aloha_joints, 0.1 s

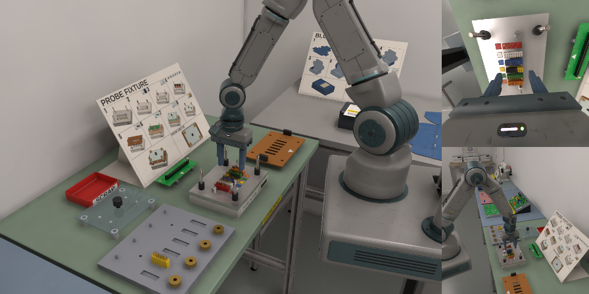R joints 34 32 24 127 -29 26 -64, 445 -88 95, 0 0 -100, 97 -23 0, 57. Torso joints 611. Base. Camera 203 920 725, 23 -84 -48, -96 -26 0
[0.591, 0.554, 0.425, 2.214, -0.498, 0.462, -1.109, 0.52, 0.611, 0.000, 0.000, 0.000]

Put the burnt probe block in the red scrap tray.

[0.581, 0.567, 0.411, 2.216, -0.509, 0.446, -1.099, 0.52, 0.611, 0.000, 0.000, 0.000]
